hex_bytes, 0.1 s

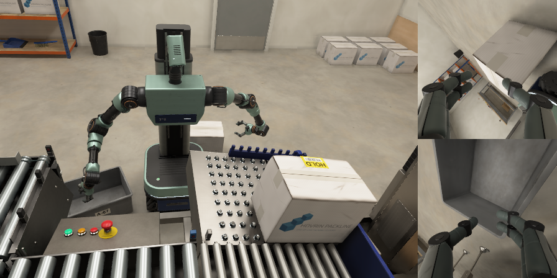R -652 1353 1120, -44 88 20, 66 47 -59, 32, tips 0 -25 145, 12 24 147, -12 24 147. L 308 1304 1807, -71 41 57, -22 64 -73, 53, tips 0 35 146, 12 -35 146, -12 -35 147. Camera 1613, 4 62 79, 100 -7 0

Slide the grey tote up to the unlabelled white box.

7F98A07BB82E79C8C0BEA80080080080080080080080080080080080080080080094F800800800800800800800800800
